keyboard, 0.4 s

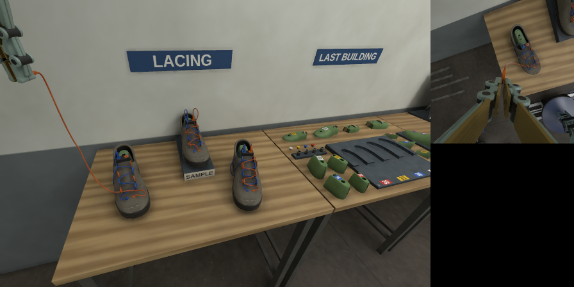R -413 120 430, -7 100 6, 98 8 -17, 5. Camera 585, 2 56 83, 100 -3 0

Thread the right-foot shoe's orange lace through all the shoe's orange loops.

> d21 f127 s23 k1 q13 l1 x5
